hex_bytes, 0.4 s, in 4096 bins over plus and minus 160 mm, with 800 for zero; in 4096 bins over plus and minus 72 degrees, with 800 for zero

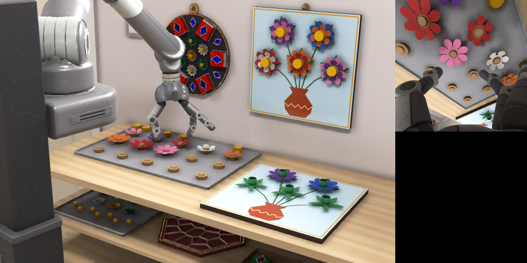R -76 636 1858, 5 100 -6, 97 -3 25, 85, tips 0 -55 176, 30 125 157, 0 53 178, -30 125 157. Base. Camera 1527, 0 32 95, 100 -1 0

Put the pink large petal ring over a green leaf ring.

9246F391D7F57FF7A96F9800800800800800800800800800800800800800800800
